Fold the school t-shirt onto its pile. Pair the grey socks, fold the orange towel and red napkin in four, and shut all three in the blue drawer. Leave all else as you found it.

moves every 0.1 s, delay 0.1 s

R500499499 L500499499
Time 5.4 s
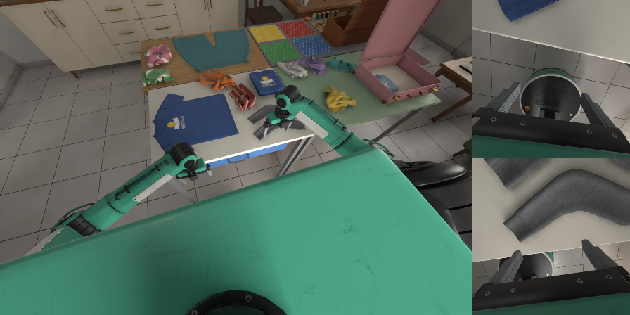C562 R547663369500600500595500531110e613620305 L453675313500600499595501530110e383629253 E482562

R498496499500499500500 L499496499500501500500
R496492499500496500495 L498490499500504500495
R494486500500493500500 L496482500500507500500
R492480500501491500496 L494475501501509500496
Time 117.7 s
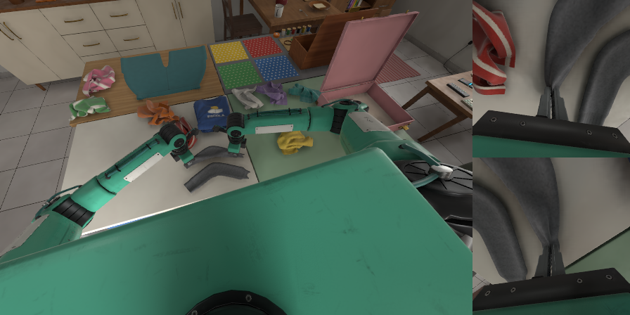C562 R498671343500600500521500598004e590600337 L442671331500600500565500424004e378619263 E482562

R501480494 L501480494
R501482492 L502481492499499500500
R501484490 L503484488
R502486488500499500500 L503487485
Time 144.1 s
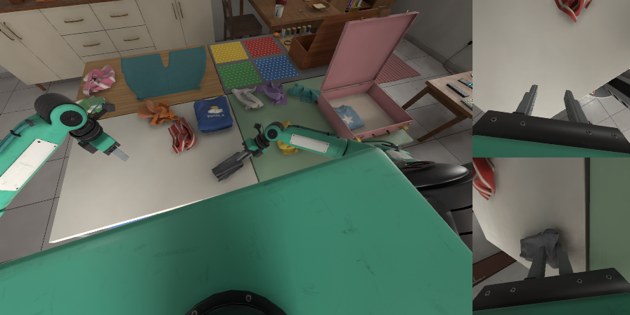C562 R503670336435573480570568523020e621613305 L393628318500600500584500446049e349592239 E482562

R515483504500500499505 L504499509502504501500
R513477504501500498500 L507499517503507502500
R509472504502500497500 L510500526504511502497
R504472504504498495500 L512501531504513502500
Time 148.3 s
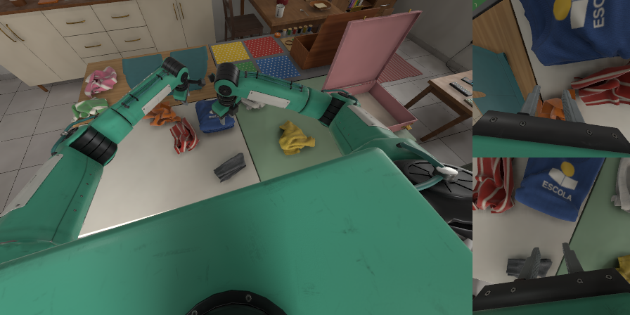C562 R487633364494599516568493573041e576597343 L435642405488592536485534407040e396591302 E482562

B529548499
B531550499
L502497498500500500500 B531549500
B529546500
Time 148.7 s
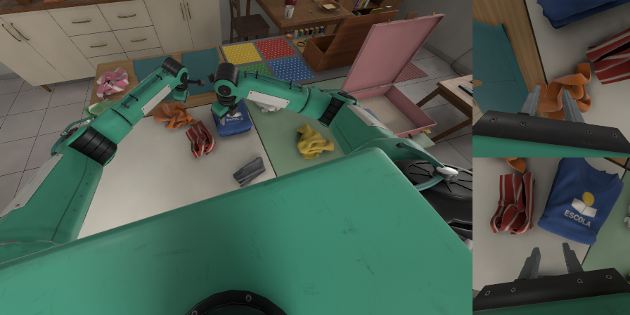C562 R488633363494599516568492573041e579597342 L436642405488593536486534407040e398590302 E482562

B525540500
B519530500
B511519500
hold
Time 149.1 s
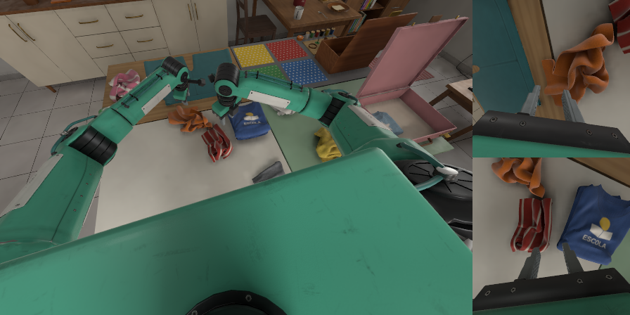C563 R489633363495599516568492573041e583597341 L437643404489593536486534407040e402590301 E482562

hold
hold
hold
hold
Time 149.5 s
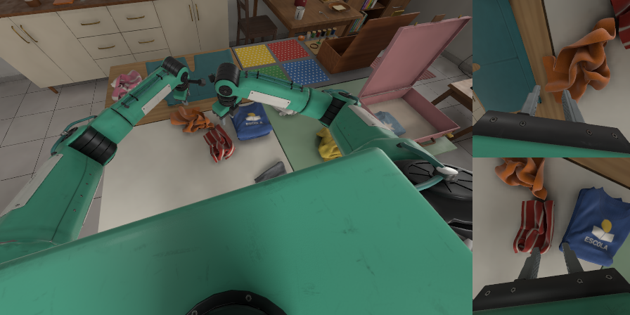C562 R488633363494599516568492573041e581597342 L436642405488593536485534407040e400590302 E482562

L498500499
hold
hold
hold
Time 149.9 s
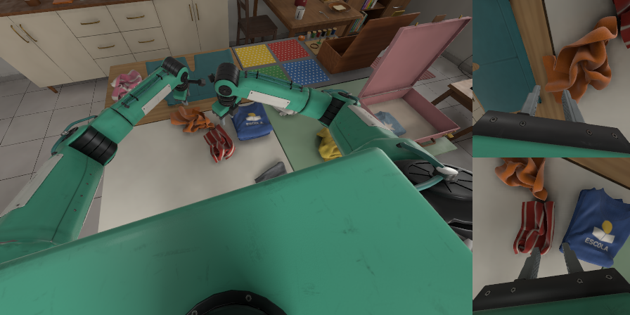C562 R488633363494599516568492573041e582597341 L436642405488593536486534407040e401590301 E482562

hold
L499501500500499498500
L500502502500497496503
L500504504500496494500
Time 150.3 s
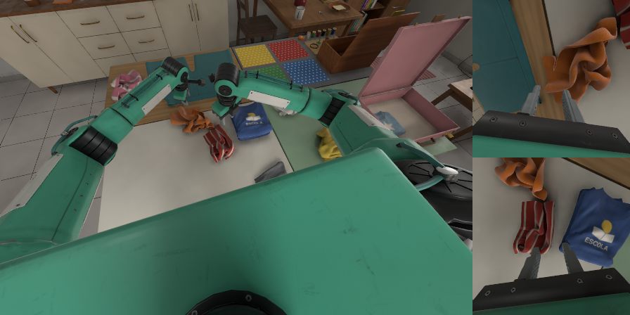C562 R488633363494599516568492573041e582597341 L436642405489593536487534407040e401591301 E482562

L500506505500495493500
L500508506500493491500
L500510508500492489505
L500511508499492489500
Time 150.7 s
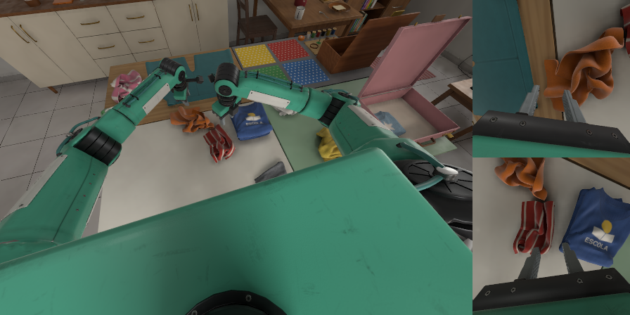C562 R488633363494599516568492573041e582597341 L436646408498594535501535406048e404593302 E482562

L500512507499493490500
L501513505499493490500
L500513504499493491500
L501513502499493493500
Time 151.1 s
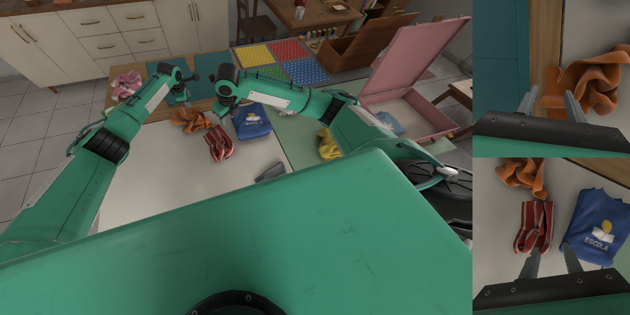C562 R488633363494599516568492573041e582597341 L436652412509594533517531406048e409594303 E482562

L501514501499494494500
L501514500499494495500
L502514498499495495500
L502514497499496496500
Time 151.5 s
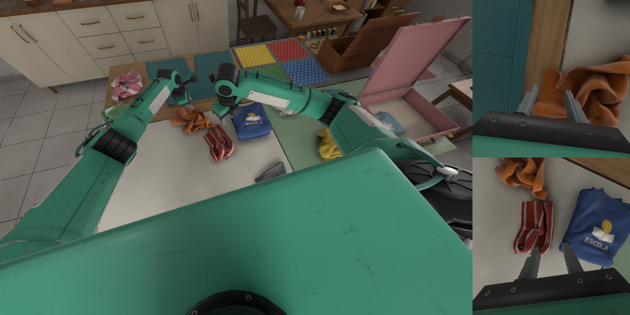C562 R488633363494599516568492573041e582597341 L437658413514594532527528408048e413595303 E482562

L501515497500497497500
L502514497500498499500
L502513496500499500500
L502511495
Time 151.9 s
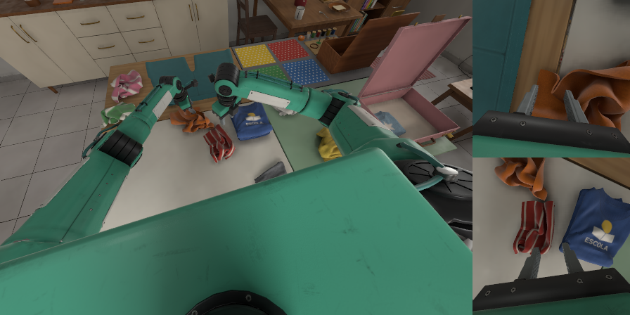C562 R488633363494599516568492573041e582597341 L438666412516593532532525409048e416598303 E482562

L501509494
L501506494
L501504495
hold
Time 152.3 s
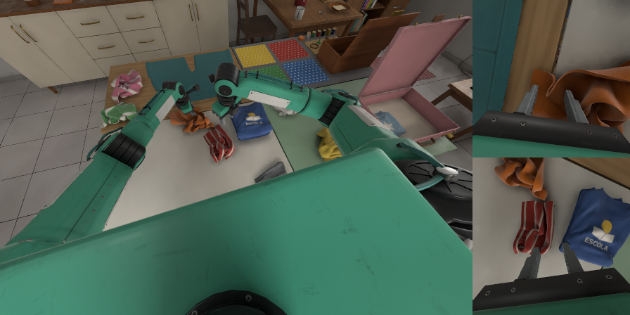C562 R488633363494599516568492573041e582597341 L438671411516593532533526409048e416600302 E482562

hold
hold
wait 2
L499498497
hold
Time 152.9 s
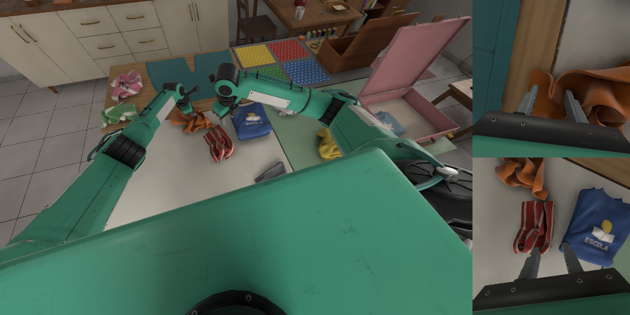C562 R488633363494599516568492573041e582597341 L439671410516593532533526409048e416601302 E482562

hold
hold
L500498497500500500494
L501499497500500500487
L500499496
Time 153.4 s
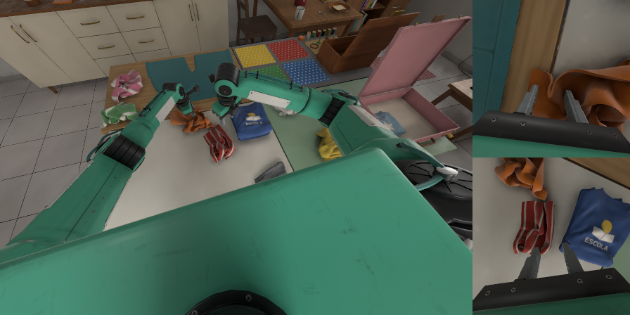C562 R488633363494599516568492573041e582597341 L438671410516593532533526409043e416601301 E482562

L501499496500500499490
L500499496500500499493
L500499497500500500494
L500499497
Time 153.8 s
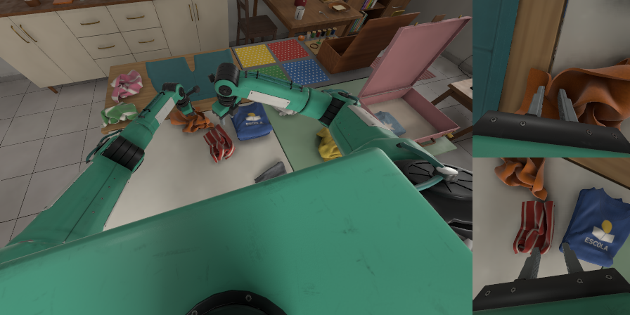C562 R488633363494599516568492573041e582597341 L439671409517593532533525409028e415602301 E482562

L501499496500500500490
hold
L500499497
hold
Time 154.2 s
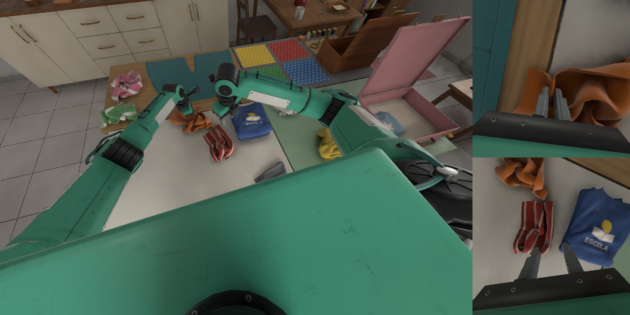C562 R488633363494599516568492573041e582597341 L439671409517593532533525409011e414602300 E482562

hold
hold
L500499498501500500495
L500499498501500500495
L499499498500500500495
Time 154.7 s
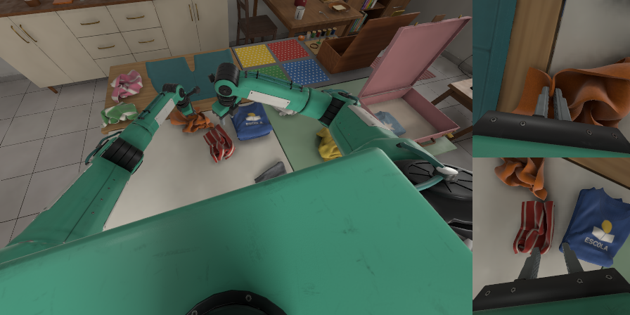C562 R488633363494599516568492573041e582597341 L439671408517593532533526409005e414603300 E482562

hold
L500498498
hold
L500499498500500500490
hold
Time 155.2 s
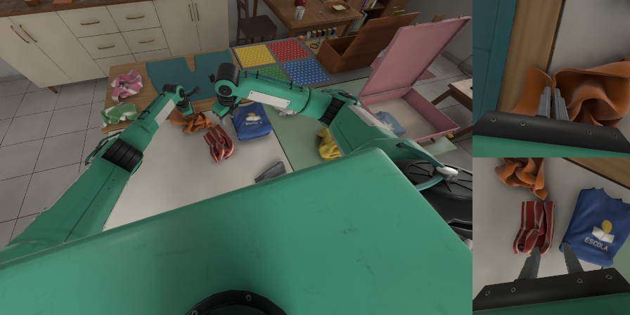C562 R488633363494599516568492573041e582597341 L439671408517593532533526409004e414603300 E482562

hold
hold
L499494498
L499489498500500501500
L499485498501500501500
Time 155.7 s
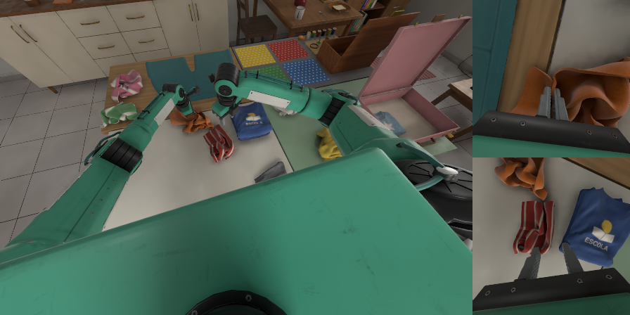C562 R488633363494599516568492573041e582597341 L439669408516593532533526409004e413602300 E482562

L500481497501500502500
L499476496501499502500e489493500
L499473495501499502500
L499472494502500502500
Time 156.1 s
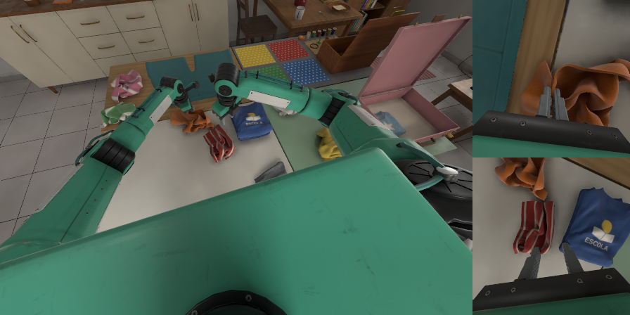C562 R488633363494599516568492573041e582597341 L439661408513593534533528410004e408601299 E482562

L498472493502500502500
L497472491502499502500
L496473489502499502500
L495474487502500502500
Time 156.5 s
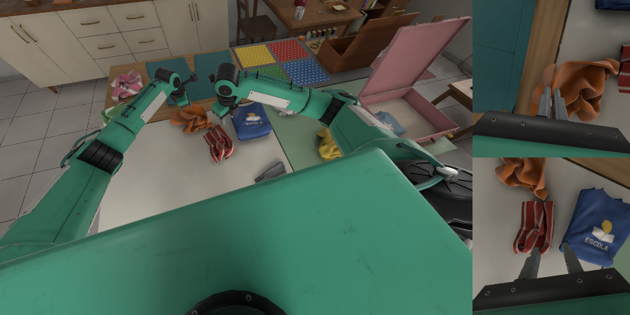C562 R488633363494599516568492573041e582597341 L437648404509592537532533411004e399599296 E482562

L495475486502500502500
L495476485502500502500
L494477483502500502500
L493479482502499501500
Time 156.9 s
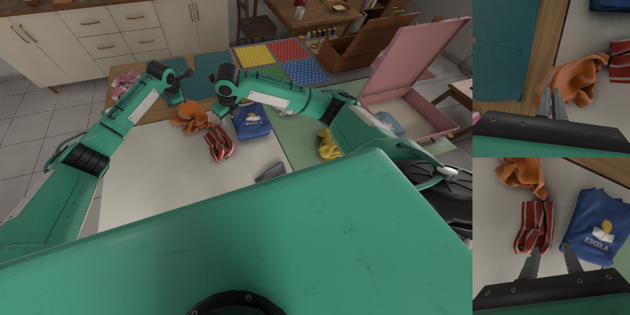C562 R488633363494599516568492573041e582597341 L436639399507591540531536412004e393599293 E482562

L493480481502499501500
L493480480502500501500e482495491
L493481480502500501500
L493484482502500501500
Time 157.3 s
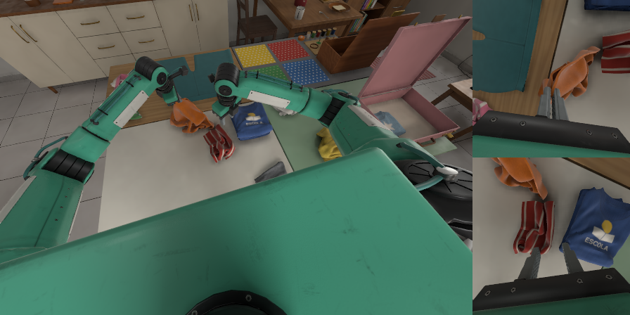C562 R488633363494599516568492573041e582597341 L432629390505590543532540414004e382597287 E482562

L495488485
L496491488501500501500
L497493492
L499496495
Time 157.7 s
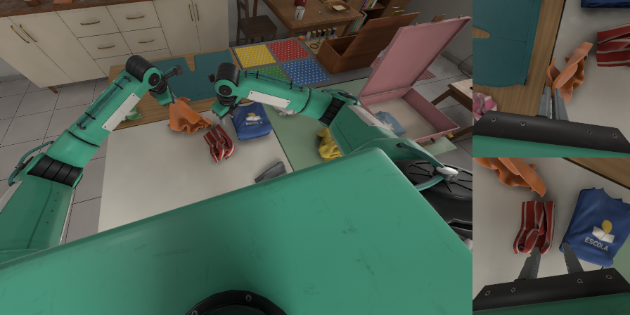C562 R488633363494599516568492573041e582597342 L430625385503589545531542415004e378596284 E482562

hold
L500499499
L500499499501500500500
hold
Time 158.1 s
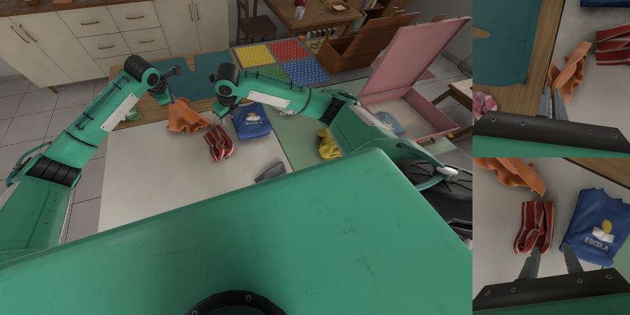C562 R488633363494599516568492573041e582597341 L430625384504589545531542415004e378597284 E482562

hold
hold
hold
hold
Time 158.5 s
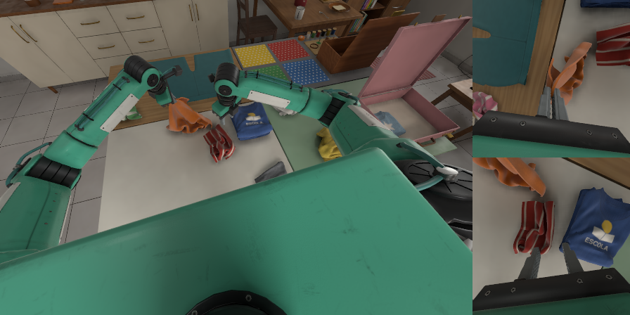C562 R488633363494599516568492573041e582597341 L430625384504589545531542415004e378597284 E482562

hold
hold
R500498499500499501500 L498495498
R499498499500498502500 L497491496501500500500
R499497498499496502500 L495488493502500501500
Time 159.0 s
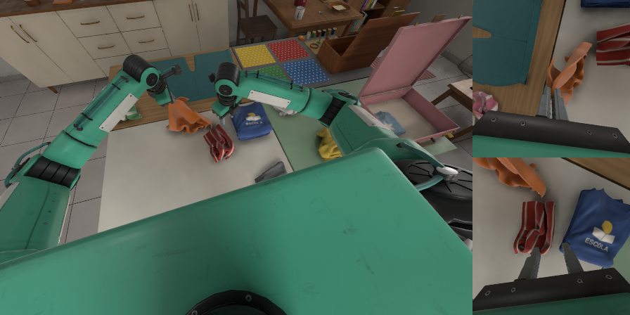C562 R488632363493598516567493574041e582597341 L430624384504589545531542415004e378596283 E482562

R498496497499495503500 L493485491502500501500
R496495498499493505500 L491481490502500500500
R495495498498492506500 L490478488503500500500
R495495497498492506500 L489477487503500500500
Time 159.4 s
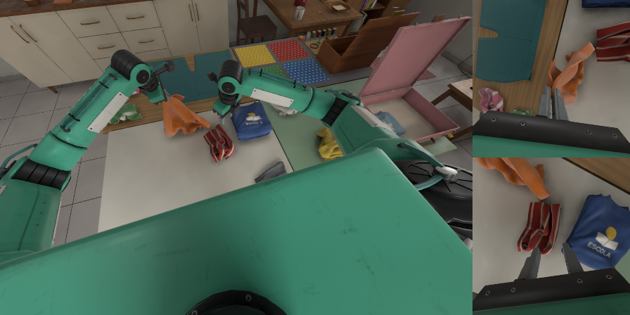C562 R487631363486598513560498580041e584597341 L426617380503588548531545416004e374595281 E482562

R494495497499491506503 L488477486503500500500
R493495497499491507500 L488477486503500500500
R492495497499491508500 L488477487503499501500
R492496497500491508500 L489477487503499501500
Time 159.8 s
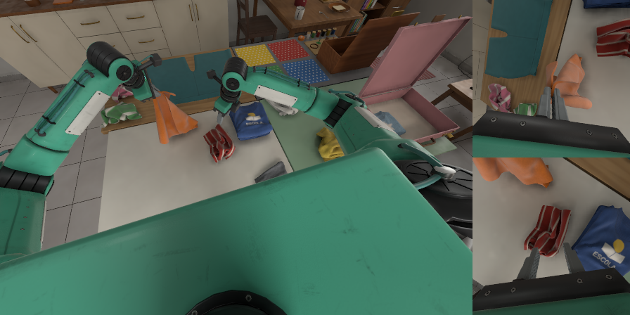C562 R484629362475596508549506587044e587597340 L421607375503585552531549419004e368592276 E482562

R492497497500491507500 L489478486503500500500
R491497496500491508500 L488478486503500500500
R491496496500491508500 L488478486503500500500
R491497496500490508500 L488479485503500500500
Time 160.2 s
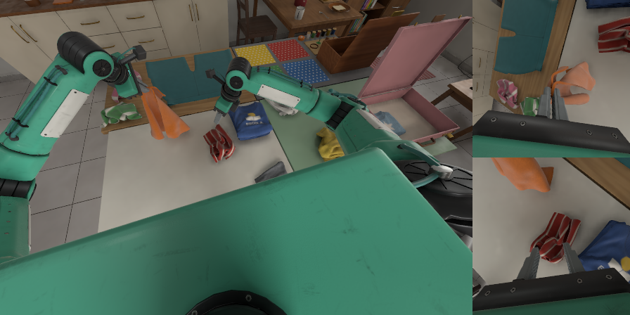C562 R480628361462593503535511593044e589599338 L416597369502583556531553421004e363589272 E482562

R490498497501490509503 L488479485503500500500
R489498496501491510500 L488479485503500500500
R489498496501491510500 L488479484503500501500
R488498496502491510500 L488479484503500501500
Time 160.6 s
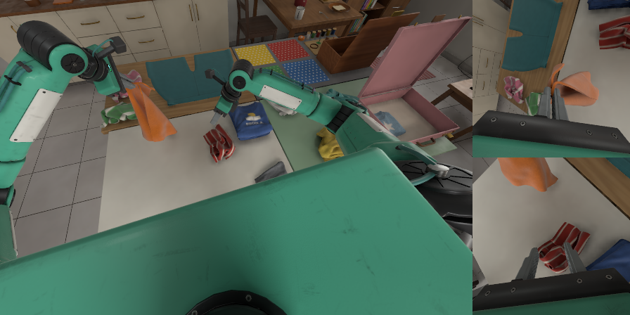C562 R475627360450587498520514597047e590601337 L410588363502580560531556423004e357585266 E482562

R487498495503490510500 L488479485503500500500
R485497495503490510500 L488480484503500500500
R484497496502491511500 L488480484503500500500
R484498496503491511500 L488480484503500500500
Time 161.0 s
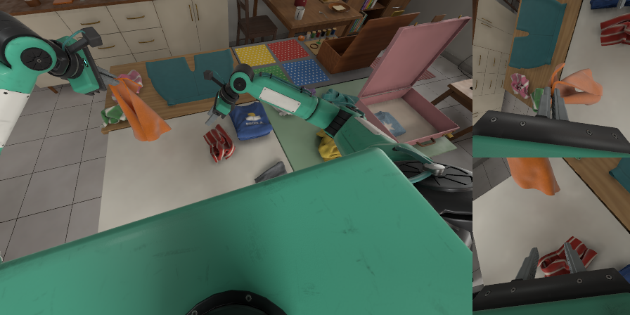C562 R468626358437577491501512599047e589606334 L404579355502577563531560426004e351581258 E482562

R483498495504491511503 L487480484503500500500
R483498495504491512500 L488481483503500500500
R482498495504492512500 L488481483503500500500
R481497495504492513500 L488481483503500500500
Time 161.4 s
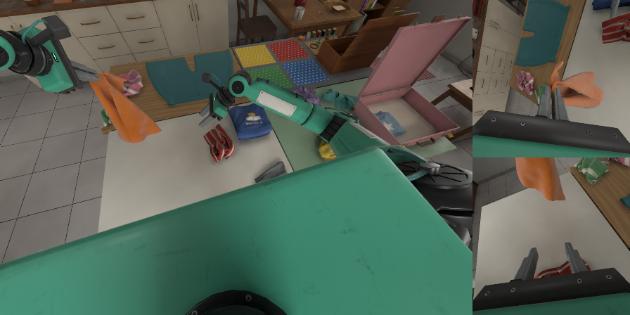C562 R460626356426565486486505599050e586611332 L398570348502574567531563429004e347578250 E482562

R482497495505492512500 L488482483503500500500
R484497496504494511500 L490485485503500500500
R487499496503495509500 L492488488503500500500
R491499497503496507500 L494491491
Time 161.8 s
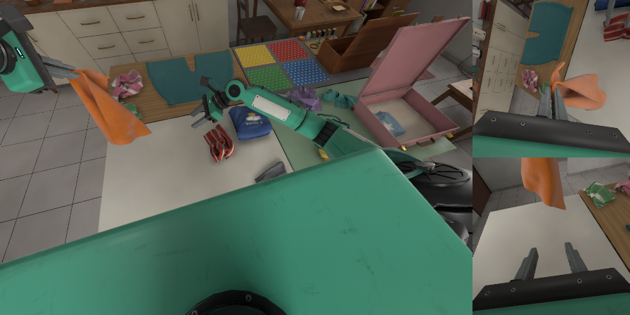C562 R452625355417553481476496597050e582616330 L393564342502571570531566432004e344575242 E482562

R494498498502498505500 L497493494501500500500
R498499499501499503500 L499495497
hold
hold
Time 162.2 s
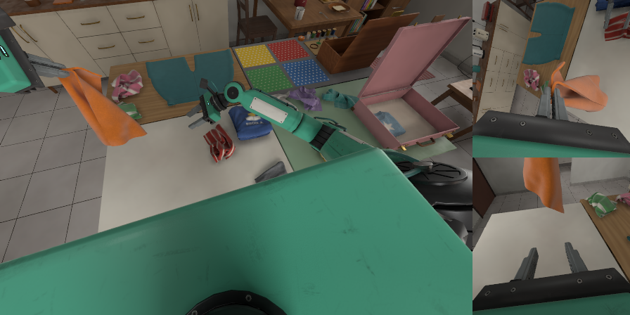C562 R451625354415550480474493596050e581617329 L392562341502571570531566432004e344574240 E482562

hold
hold
hold
L503499499
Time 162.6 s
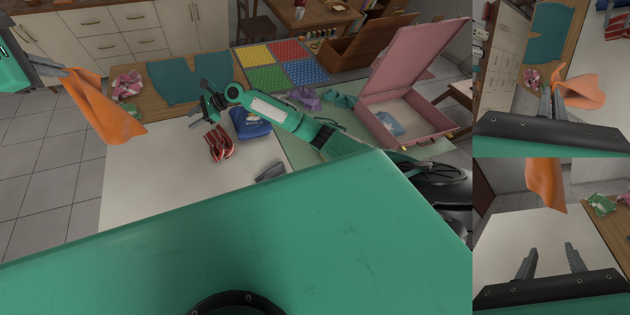C562 R451625354415550481474493596050e581617329 L392562341502571570531566432004e344574240 E482562

hold
L502499500
hold
hold
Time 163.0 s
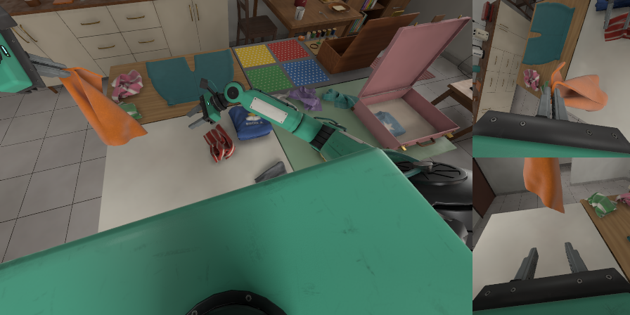C562 R451625354415550481474493596050e581617329 L392563341502571570531566432004e344574241 E482562

hold
hold
hold
hold
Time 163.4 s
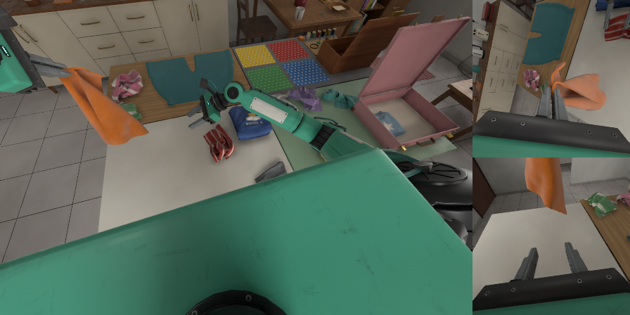C562 R451625354415550481474493596050e581617329 L392563341502571570531566432004e344574241 E482562

hold
hold
hold
hold
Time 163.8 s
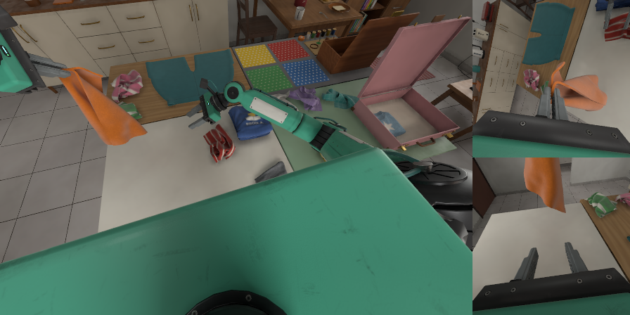C562 R451625354415550481474493596050e581617329 L392563341502571570531566432004e344574241 E482562

hold
hold
hold
hold
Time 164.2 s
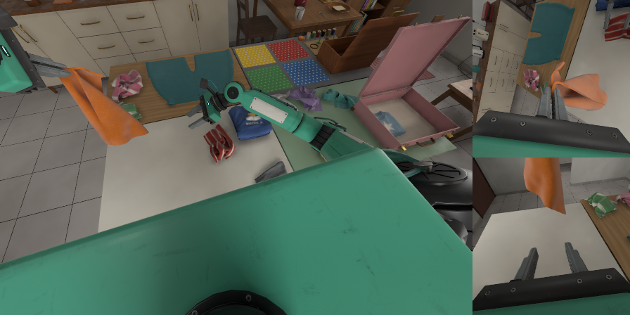C562 R451625354415550481474493596050e581617329 L392563341502571570531566432004e344574241 E482562

hold
hold
hold
hold
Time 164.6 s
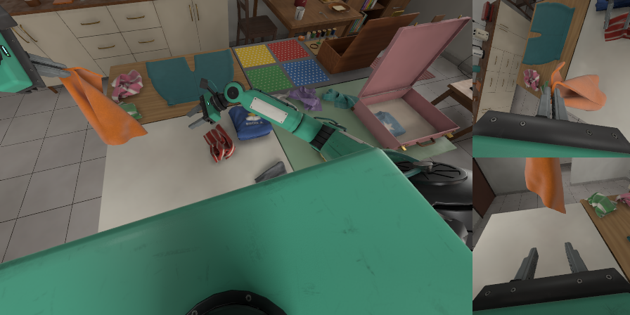C562 R451625354415550481474493596050e581617329 L392563341502571570531566432004e344574241 E482562

hold
hold
hold
hold
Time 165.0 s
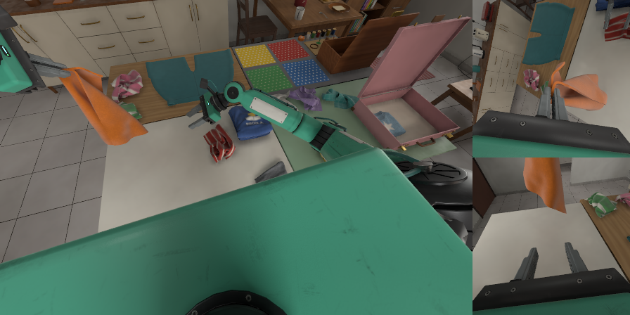C562 R451625354415550481474493596050e581617329 L392563341502571570531566432004e344574241 E482562

hold
hold
hold
hold
hold
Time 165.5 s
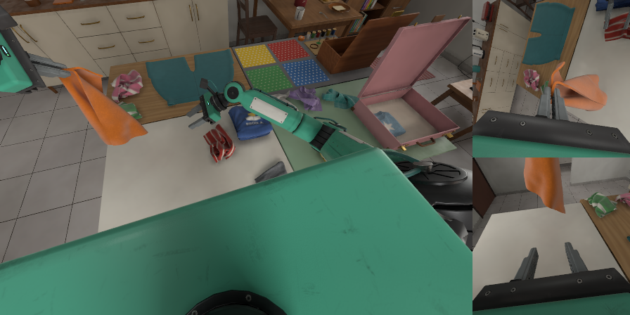C562 R451625354415550481474493596050e581617329 L392563341502571570531566432004e344574241 E482562

hold
hold
hold
hold
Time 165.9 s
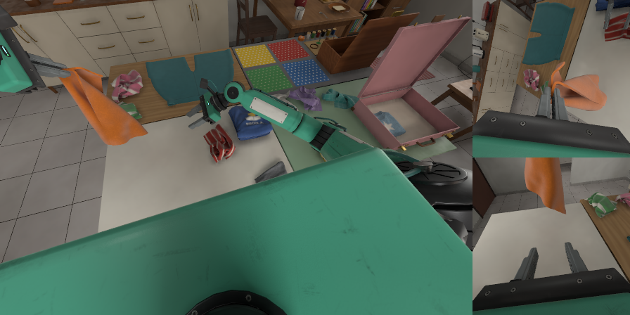C562 R451625354415550481474493596050e581617329 L392563341502571570531566432004e344574241 E482562

hold
R499499497500501500500 L500500498499499501500
R497499495 L498500498498497502500
R495499492500502500500 L496500498497496503500
R493498491500503499500 L494501498495495504500
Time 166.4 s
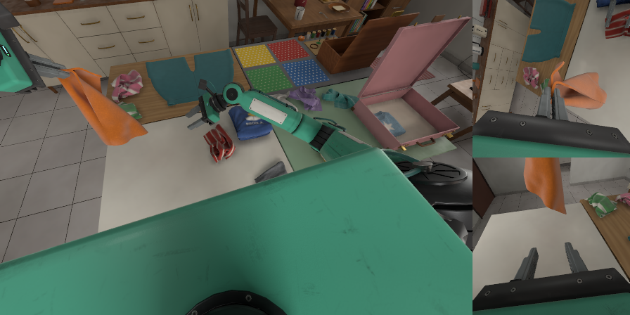C562 R449625353415550481475493596050e581618329 L391563341499573569532565431004e344574242 E482562

R491498489499504499500 L492502498494493505500
R490499487499504500500 L490502497493492506500
R489500486499504500500 L490502497493491507500
R489499486499505500500e492502500 L490502497493491507500
